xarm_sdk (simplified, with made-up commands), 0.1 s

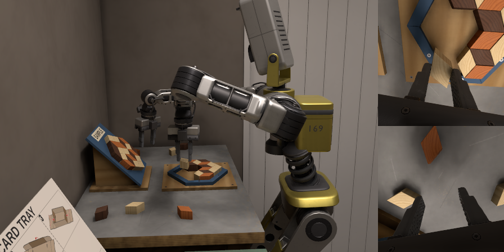R 562 -328 77, 11 -9 -99, -63 -78 0, 54. L 370 -47 99, 0 0 -100, -100 6 0, 32. Base. Camera 240 1313 538, 8 -97 -23, -100 -8 -2
right.set_servo_cartesian([562.0, -327.9, 77.5, 179.8, -8.5, -38.8])
right.set_gripper_position(414)
left.set_servo_cartesian([370.0, -47.1, 99.0, -179.8, 0.3, -93.4])
left.set_gripper_position(244)
base.move(0.0, 0.0, 0.0)

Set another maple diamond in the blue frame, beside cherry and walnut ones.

right.set_servo_cartesian([591.6, -351.7, 73.4, 179.9, -10.1, -36.8])
left.set_servo_cartesian([353.7, -73.6, 96.1, -179.8, -0.2, -101.9])
left.set_gripper_position(220)
